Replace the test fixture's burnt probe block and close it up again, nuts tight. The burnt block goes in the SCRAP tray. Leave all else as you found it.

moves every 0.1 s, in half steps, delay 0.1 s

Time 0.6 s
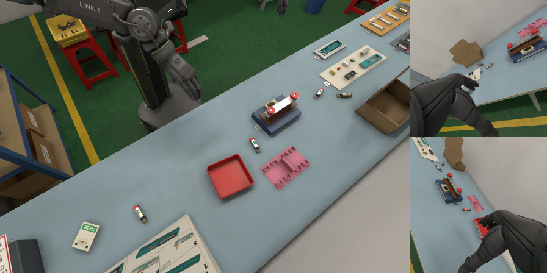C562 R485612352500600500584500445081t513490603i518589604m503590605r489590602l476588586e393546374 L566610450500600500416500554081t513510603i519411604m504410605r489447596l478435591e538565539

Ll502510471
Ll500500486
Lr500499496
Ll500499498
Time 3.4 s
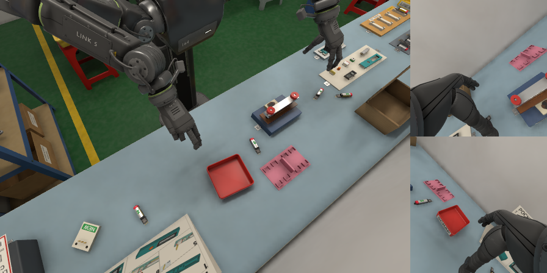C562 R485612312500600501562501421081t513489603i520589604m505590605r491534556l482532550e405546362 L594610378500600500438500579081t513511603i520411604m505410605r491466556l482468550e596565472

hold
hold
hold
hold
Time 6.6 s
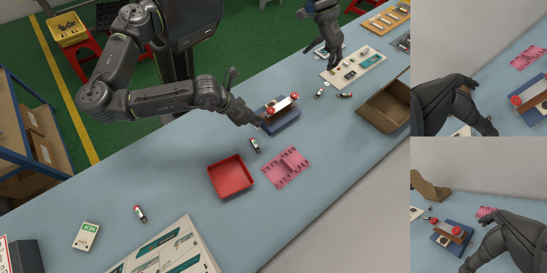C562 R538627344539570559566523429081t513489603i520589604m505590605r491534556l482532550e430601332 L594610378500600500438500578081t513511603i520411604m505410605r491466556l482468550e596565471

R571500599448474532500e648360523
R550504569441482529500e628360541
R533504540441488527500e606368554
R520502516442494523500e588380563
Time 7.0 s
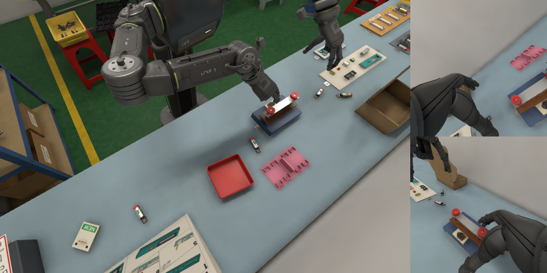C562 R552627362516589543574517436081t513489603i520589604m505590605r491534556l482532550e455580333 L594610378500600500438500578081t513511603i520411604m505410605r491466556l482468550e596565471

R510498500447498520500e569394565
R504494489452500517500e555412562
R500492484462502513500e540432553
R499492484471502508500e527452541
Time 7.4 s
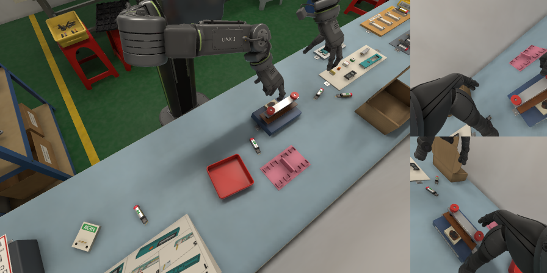C562 R554628362504599514575507434081t513489603i520589604m505590605r491534556l482532550e467562343 L594610378500600500438500578081t513511603i520411604m505410605r491466556l482468550e596565471

R499494488480502504500e518470527
hold
R497498497
hold
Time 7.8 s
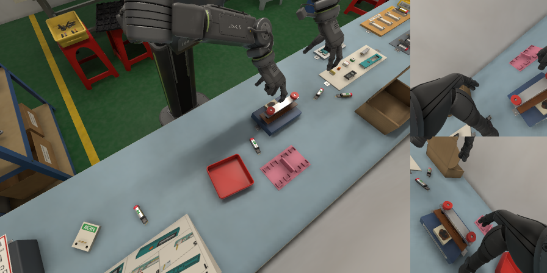C562 R555627359500600501574500433081t513489603i520589604m505590605r491534556l482532550e471555348 L594610378500600500438500579081t513511603i520411604m505410605r491466556l482468550e596565471

hold
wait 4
R495496503
hold
hold
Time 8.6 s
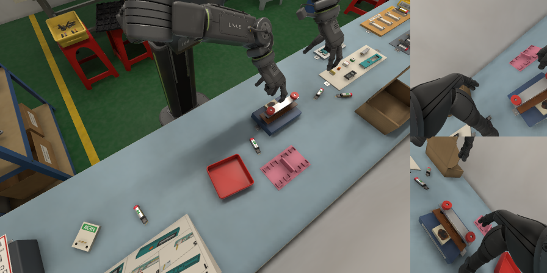C562 R554627359500600500574500433081t513489603i520589604m505590605r491534556l482532550e471555349 L594610378500600500438500579081t513511603i520411604m505410605r491466556l482468550e596565471

hold
hold
R507504484t500503501i500494501m500497500 L496504499500508500500t500497501i500506501m500503500
R516510470t500509501i500488501m500491500 L493510495500518500500t500491501i500512501m500509500
R523526456t500512501i500486501m500488500 L490518492500530500500t500488501i500514501m500512500
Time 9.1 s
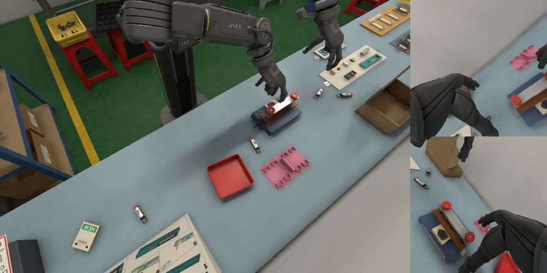C562 R555627358500600500574500433081t513491604i520585605m505588605r491534556l482532550e471555348 L594610378500600500440500580081t513509604i520415605m505412605r491466556l482468550e596565471

R525542454t500512500i500489500m500488500 L490524490500540500500t500488500i500512500m500512500
R518548461t500511500i500489500m500488500 L489530488500546500500t500489500i500511500m500512500
R511546477t500511500i500496500m500488500e517528494 L489530488498548500500t500489500i500504500m500512500
R504532489t500507500i500496500m500495500 L487530488498548500500t500493500i500504500m500505500
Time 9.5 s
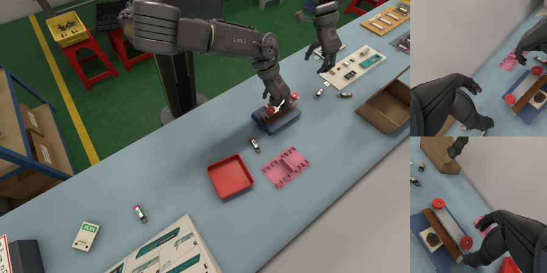C562 R559633351500600500574501433052t513506605i520569606m505572605r491534556l482532550e473560346 L592615377500600501458499591052t513494605i520431606m505428605r491466556l482468550e597569472

Rt500505500i500497500m500496500 L487530488498548500500t500495500i500503500m500504500
Rt501514498i500491499m500494498r500500498l501500499 L487530488498550498500t501486498i500509499m500506499r500500499l501500499
Rt500501500i500498500m500498500r500500499l501500500 L487532488500550500500t500499500i500501500m500502500r500500499l501500500e508524488
Rt500498500i500501500 L487532487500550500500i500499500r501500500e506522482
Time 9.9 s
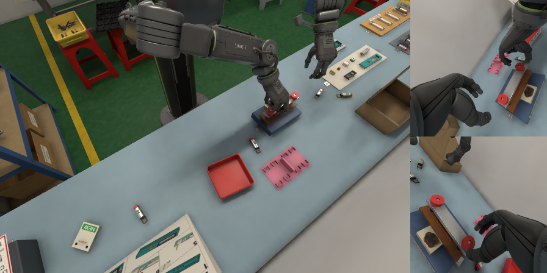C562 R559636350500600500574500433034t513517604i520563605m505564604r491534555l482532550e475562346 L591620375500600500485500599034t513483604i520437605m505435605r491466555l482468550e599573472

L487530487500548500500r500500501e506522480
L487530487498548500500t500502500e505526478
L489532486498548500500
L487532488498550500500
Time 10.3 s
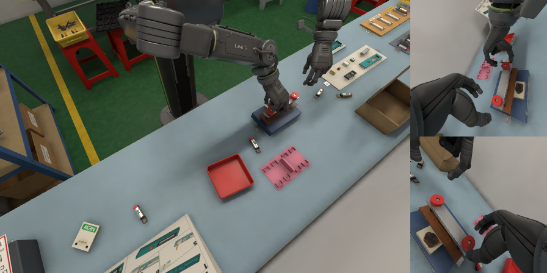C562 R559636350500600500574500433040t513513604i520566605m505566605r491534555l482532550e475562346 L589625372500600500512500599040t513487604i520434605m505434605r492466556l482468550e600577470

L487530487500550498500
L487530488500550498500
L487530487500550500500
L487530487498548500500
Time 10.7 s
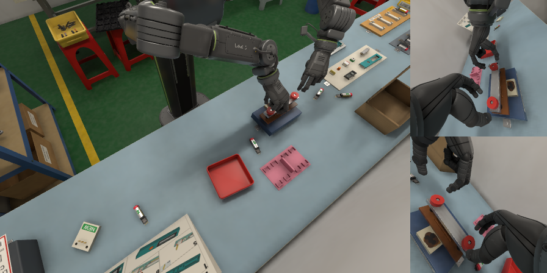C562 R559636350500600500574500433040t513513604i520566605m505566605r491534555l482532550e475562346 L588630370500600500539500592040t513487604i520434605m505434605r492466556l482468550e601582465

L487530488498546500500
L490526490500540500500e497520466
L490520492500532500500
L493512495500520500500
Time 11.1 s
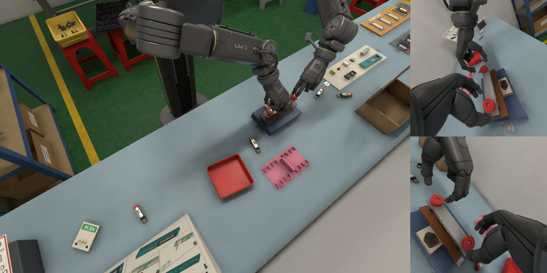C562 R559636350500600500574500433040t513513604i520566605m505566605r491534555l482532550e475562346 L586635368500600500561500579040t513487604i520434605m505434605r492466556l482468550e601587460

hold
hold
hold
hold
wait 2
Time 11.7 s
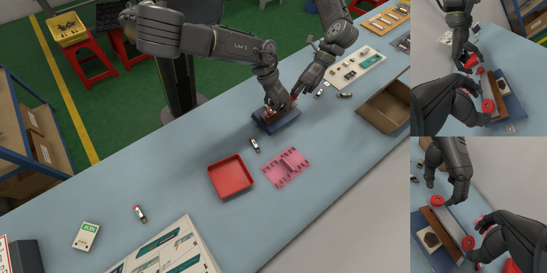C562 R559636350500600500574500433040t513513604i520566605m505566605r491534555l482532550e475562346 L585636368500600500566500575040t513487604i520434605m505434605r492466556l482468550e600588457

L496496501
hold
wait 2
R497512503 L498512500500500498500
R497524503500498500500 L498524500
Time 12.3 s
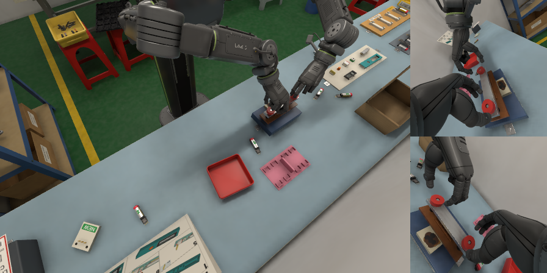C562 R559636350500600500574500433040t513513604i520566605m505566605r491534555l482532550e475562346 L585636368500600500566500575040t513487604i520434605m505434605r492466556l482468550e600588457

R497534503 L498534502
R498534502t500503500i500497500m500497500 L498534502t500497500i500503500m500503500
R498522502500496500500t500505500i500495500m500495500 L498524502500496500500t500495500i500505500m500505500
R498512502500494498500i500495500m500495500 L498512500500494500500i500505500m500505500
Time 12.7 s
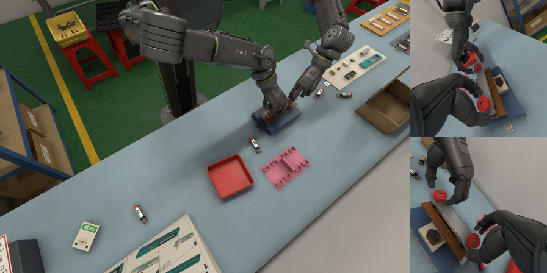C562 R559641351500600500574500433038t513514604i520564605m505564605r491534555l482532550e476564345 L586641368500600500566500575037t513486604i520436605m505436605r492466556l482468550e600590457

R496504501t500504500i500495500m500495500 Lt500496500i500505500m500505500
Rt500504500i500495500m500495500 L496500501t500496500i500505500m500505500
R496498501500498500500t500504500i500495500m500495500 Lt500496500i500505500m500505500
Rt500504500i500494500m500499500 Lt500496500i500501500m500505500
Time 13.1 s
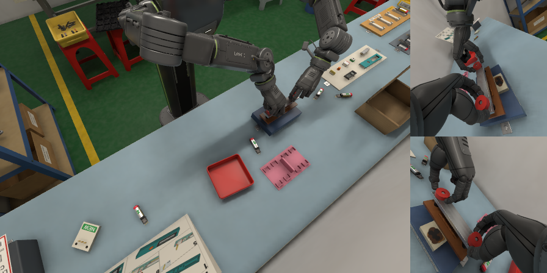C562 R559643351500600500576500435027t513519604i520558606m505559606r491534555l482532550e476565345 L585642368500600500564500577026t513481604i520442606m505442605r492466556l482468550e601591458

Rt500504500i500499500 Lt499500500i500502500m500501500
Rt500504499i500496499m500496499 Lt500491498i499506499m500505498r500500499l500500499
Rt501513496i499492497m500491497r500500498l500500498 Lt501482495i499511497m500509496r500500497l500500498
R498500500500494500500t502521493i498486496m500487495 L498498502500492500500t503475491i498514495m499513494
R498500502500462500500t502523492i498486496m499487495r500500497l501500498e481504490 L498498502500460498500i498513496l501500498
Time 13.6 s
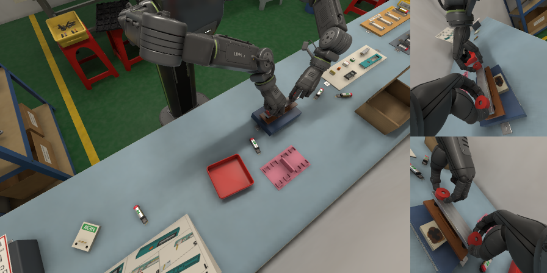C562 R559643351500600500576500436022t513522604i520557605m505557605r491534554l482533549e476565345 L585643368500600500564500577022t513478604i520444605m505443605r492466554l482467549e601591458

R498498502500426500500t502524492i498486496m499487495l501500498 L498498502500424498500t502476491i498513496m499513495r500500498l501500498e500458529
R497498503500398500500r500500498 L498498502500398498500r500500498
R496498501500386498500i498485495r500500498l500500498 L498498502498386500500t501477492i498514496r500500498l500500498
R498498500500382498500t503522492r500500498l500500498e457588452 L498498502498384500500
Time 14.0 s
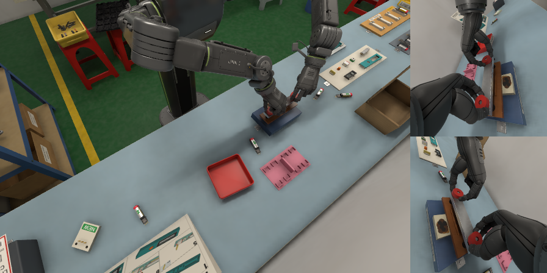C562 R559643351499600500595502470021t513523604i520557606m504557605r492534552l483533547e471566342 L585643368502600501528498596021t514477604i520444605m504443605r492467552l483467547e601586461

R498498500499386496500 L498498500496386501500r500500498l500500498
R498498500501414496500r500500498l500501498 L498496500494414501500
hold
L500498502496478499500r500499498l500499499
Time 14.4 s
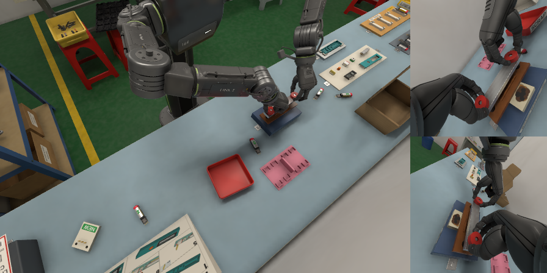C562 R559642351499600500597501526021t514523604i521557605m504556605r492534550l482533545e466580336 L585642368500600500472500596021t513478604i520444605m504444605r492467550l482467545e599578461

Rt501521493i497487496m501490496r500501498l500501499
Rt501522492i497486496m501489496
Rt501523491m501488495
Rr500501499l500501499 Lr500499499l500499499
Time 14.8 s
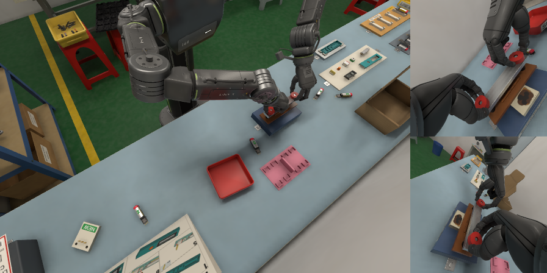C562 R559642351500600500595500531021t513522604i520557605m505556605r492534548l482534543e465583335 L585642368500600499467501594021t513478604i520444606m504444605r492466548l482466544e599578460

R498498502500498500500t501513497i499492498m500493498 Lt500486496i499508498m500507498
R497498503500496500500t501501500i500499500m499499500r500500501l500500501 L498498502502496500500t500499500i500501500m500501500r500501500l500500501
R497500503500494500500t501499500i500501500m499501500r500499501l500499501 L498498502502494500500t500501500i500499500m500499500r500501501l500501501
R496500501t501499500i500502500m500502500 Lt500501500i500499500m500499500
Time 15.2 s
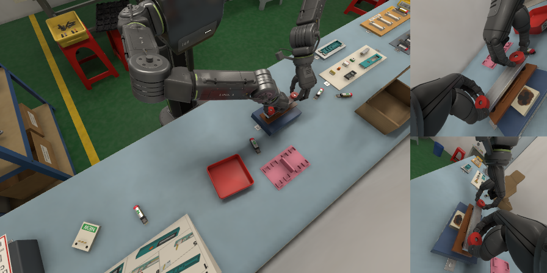C562 R559642351500600500595500532024t513521605i520557606m505557606r492535548l482535543e465583335 L585642368501600500466501594023t513479604i520443606m504443606r492466548l482466544e599578460

Rt500499500i500502500m500502500 Lt500502500i500498500m500498500
Rt500498500i500502500m500502500 Lt500502500i499498500m500498500
Rt500493500i500507499m500508499r500500502l500500501 Lt500507500i499492499m500492499r500500502l500500501
Rt500488500i500512499m501513499r500498502 Lt500512500i499486499m500488500r500500503l501501503
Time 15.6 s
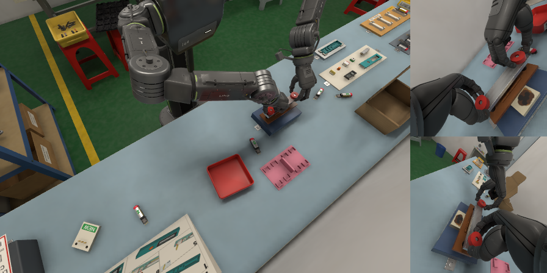C562 R559643351500600500594500534028t513519604i520560606m504560606r492534548l481534544e465584335 L585642368501600500464500593028t513481604i520440606m504440606r492466549l482467544e599578459

Rt500489500r500500504l501499504 Lt500511500m501489500r500501503
Rr500500503l501500503 Li500494500m501494500r500500502
R489498498l500500502 L496498509r500500502l500500501
R474496491r500500502l500500501 L488498527r500500502l500500501
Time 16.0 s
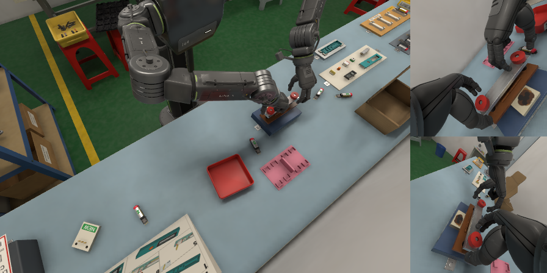C562 R559643351500600500594500534051t513508604i520571605m505572605r492534552l482534547e465584335 L585642368501600500464500593052t513492605i519428605m505428605r492467552l482468547e599578459

R460496496t500499500l500500501 L493496541l500500501
R456496516r500500502l500500501 L511496543r500500502l500500501
R457498530l500500501 L523498540l500500501e505502542
R459498527m500496500r500500502l501499502 L521498540i500504500l500500501e505504542
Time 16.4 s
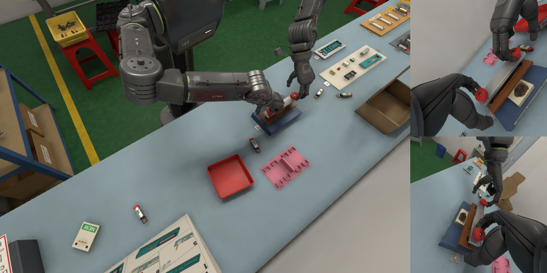C562 R554642351501600500594499534056t513507604i520572605m505577605r492533554l482534548e461583334 L586642373501600500464500593055t513493604i520423605m505428605r492467554l482468548e600578464

R458500513m500492500 L505498542i500507500l500500501e501500534
R460498494m500490500e468496495 L486498540i500509501l500500501
R466498475m500489500 L470498529i500510501
R480498457m499489499 L454498514i500509500
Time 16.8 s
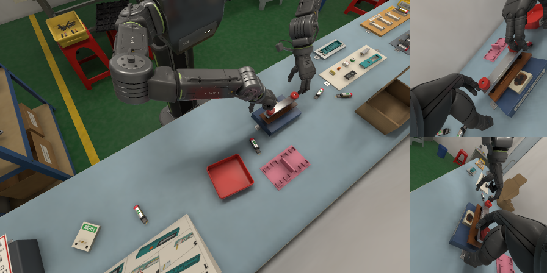C562 R548642353501600500594500534055t513506604i520572605m506576605r492533556l482533550e455582333 L587642379501600500464500593054t513493604i519426605m505428605r492467555l482468550e600578471

R496500446 L444500496i501505500
R515502439 L442500480i500499500
R527504447 L454502469i500496500
R535500466m500504501 L466502465i500496500
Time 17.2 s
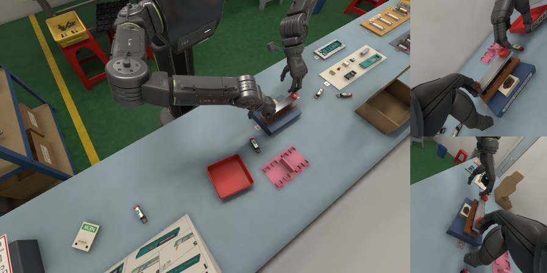C562 R548642345500600500594500534049t513506604i520569605m505566604r492533556l482533550e453584332 L579642379501600500464501593048t513493604i520431605m504433604r492467555l482468550e600578469

R537500484i499504501m500505501 L483504461m502493501
R537500502i500506501m500505501 L502504461m502491501
R529500522i500507500e535490509 L523502472m501490501
R516500546i501508500 L543500491m500492501
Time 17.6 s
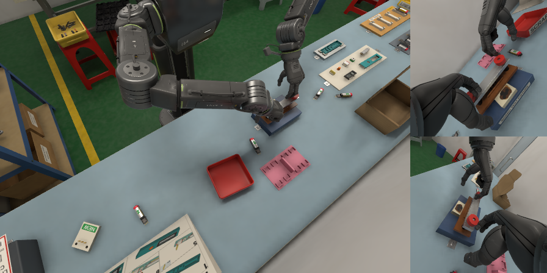C562 R553642342500600501594499534050t513507604i519568606m505571606r492533556l482533550e458586333 L577642373501600500465500593052t513493604i520428605m506429605r492467555l482468550e599577462

R498500564i501508500 L555496508
R482498569 L559496524e506504536
R469498562i504498500 L549496534m498503500e505502542
R460498542i503495500 L531496540m498505500
